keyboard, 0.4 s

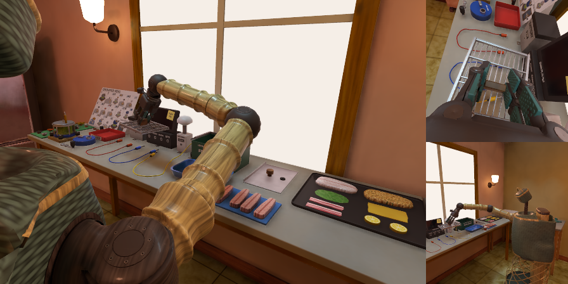R -338 281 1229, -46 76 46, 71 -1 71, 36. Camera 1335, 1 31 95, 100 -3 0

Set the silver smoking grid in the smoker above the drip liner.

> d80 r53 s13 q2 x8
